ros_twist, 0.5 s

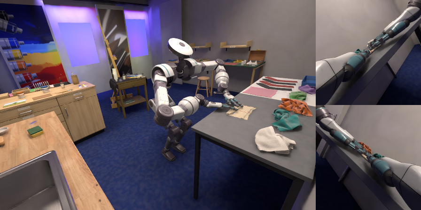R 575 59 751, 37 23 -90, 78 45 43, 33, tips 73 128 92, 37 173 125, 6 190 126. L 581 239 747, 38 -23 -90, -78 44 -44, 35, tips 73 -128 92, 37 -177 121, 7 -190 126. Base. Camera 1107 -1068 1407, -72 57 -41, 65 76 -8

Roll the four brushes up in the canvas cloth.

right_twist: {linear: {x: 0.000, y: 0.000, z: 0.000}, angular: {x: 0.00, y: 0.00, z: 0.00}}
right_gripper: {position: 0.035}
right_thumb: {thumb_x: 0.000, thumb_y: 0.000, thumb_z: 0.000}
right_index: {index_x: 0.000, index_y: 0.004, index_z: -0.005}
right_middle: {middle_x: 0.000, middle_y: 0.000, middle_z: 0.000}
left_twist: {linear: {x: 0.000, y: 0.000, z: 0.000}, angular: {x: 0.00, y: 0.00, z: 0.00}}
left_gripper: {position: 0.035}
left_thumb: {thumb_x: 0.000, thumb_y: 0.000, thumb_z: 0.000}
left_index: {index_x: 0.001, index_y: -0.002, index_z: -0.004}
left_middle: {middle_x: 0.000, middle_y: 0.000, middle_z: 0.000}
cmd_vel: {linear: {x: 0.000, y: 0.000}, angular: {z: 0.000}}
